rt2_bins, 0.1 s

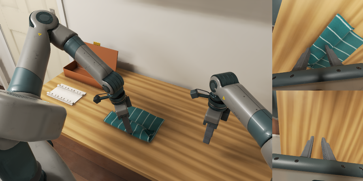R 649 -47 102, 0 0 -100, 94 34 0, 29. L 488 259 28, 19 -9 -98, 45 89 0, 56. Base. Camera 74 -306 778, 50 61 -61, 77 -64 -1

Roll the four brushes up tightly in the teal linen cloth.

0 128 128 128 128 128 128 198 140 132 128 128 128 128 144 128 128 128
